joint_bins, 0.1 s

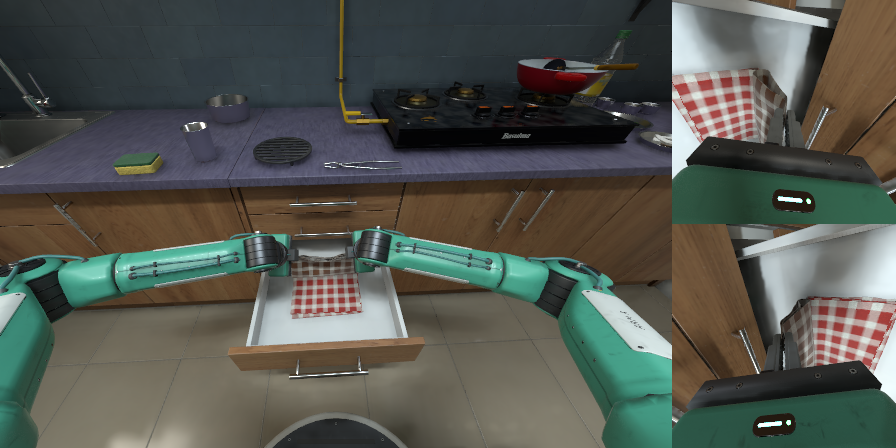R joints 63 31 -83 107 32 -73 -18, 626 -59 588, 59 14 -80, -79 -8 -60, 4. L joints 68 43 -89 113 34 -63 -11, 615 133 588, 60 -17 -78, 79 0 61, 5. Torso joints 360. Base. Head 0 42. Camera 138 1 1158, 74 0 -67, 0 -100 0

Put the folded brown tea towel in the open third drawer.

126 129 127 131 127 126 130 3 126 129 127 131 126 127 130 16 128 128 128 128 128 128
